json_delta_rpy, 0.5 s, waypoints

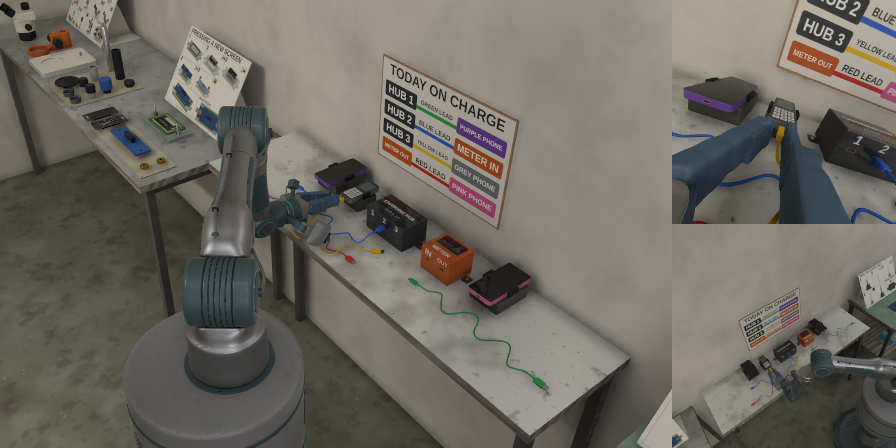R 480 570 905, 95 26 -15, 27 -96 6, 15. Base. Camera -144 -932 2024, 31 74 -59, 93 -38 1

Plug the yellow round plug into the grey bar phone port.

{"arm": {"position": {"x": 10.7, "y": 2.9, "z": 0.4}}}
